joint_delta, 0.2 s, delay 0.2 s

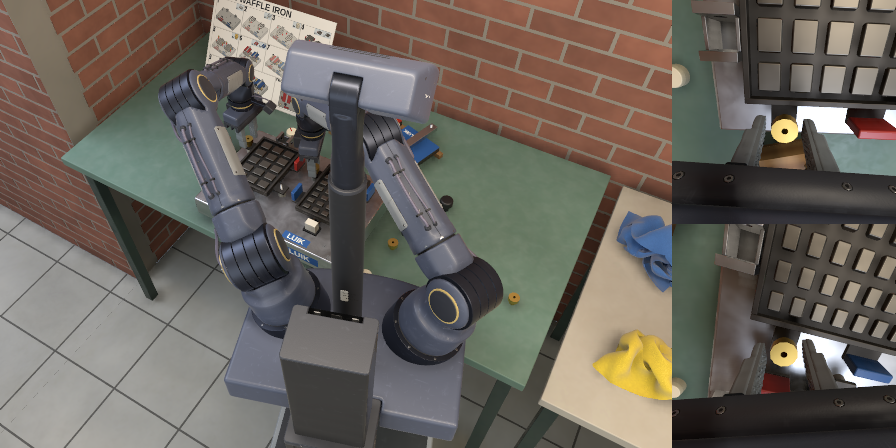R joints -50 77 -20 51 6 66 128, 495 197 938, 0 0 -100, -100 -4 0, 36. L joints 26 47 13 69 -33 62 -113, 561 397 939, 0 0 -100, -94 35 0, 36. Torso joints 580. Base. Camera -560 -105 2096, 60 14 -79, 21 -98 -1

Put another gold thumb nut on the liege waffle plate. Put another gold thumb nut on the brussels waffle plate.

R505425514552472518387500 L487457510482515562490500 B500500500
